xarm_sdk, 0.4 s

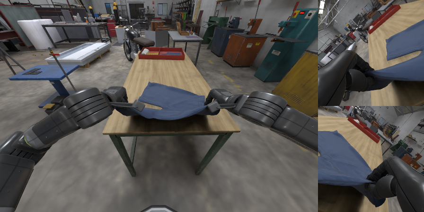R 521 -226 952, 37 6 -93, 93 1 37, 0, tips 15 39 125, 22 51 126, 4 49 125, -13 47 122, -28 49 109. L 504 143 974, 37 5 -93, -93 -1 -37, 0, tips 15 -44 124, 22 -53 126, 3 -49 126, -12 -47 121, -28 -49 109. Base. Camera 164 -2 1274, 75 -1 -66, -1 -100 0
right.set_servo_cartesian([521.1, -225.9, 952.3, 158.3, -2.7, 92.0])
right.set_gripper_position(0)
right.move_thumb(15.4, 39.2, 124.5)
right.move_index(21.6, 50.7, 125.8)
right.move_middle(4.0, 49.3, 125.5)
right.move_ring(-12.7, 47.0, 121.8)
right.move_little(-27.8, 49.0, 109.4)
left.set_servo_cartesian([504.3, 142.5, 974.4, -158.2, 2.2, -88.2])
left.set_gripper_position(0)
left.move_thumb(15.5, -43.7, 123.5)
left.move_index(21.8, -52.8, 126.4)
left.move_middle(2.7, -48.8, 125.5)
left.move_ring(-12.4, -46.7, 121.5)
left.move_little(-27.9, -49.0, 109.4)
base.move(0.0, 0.0, 0.0)

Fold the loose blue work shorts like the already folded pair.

right.set_servo_cartesian([521.2, -226.1, 971.4, 169.9, -4.1, 91.7])
right.move_thumb(21.5, 82.1, 98.5)
right.move_index(17.9, 24.5, 111.7)
right.move_middle(4.8, 37.3, 117.7)
right.move_ring(-12.6, 47.7, 121.7)
right.move_little(-27.7, 49.0, 109.4)
left.set_servo_cartesian([504.6, 141.6, 1006.9, -169.8, 3.9, -88.3])
left.move_thumb(21.4, -82.5, 99.6)
left.move_index(18.2, -25.2, 112.9)
left.move_middle(5.1, -36.7, 118.2)
left.move_ring(-12.4, -47.1, 121.7)
left.move_little(-27.7, -49.4, 109.4)
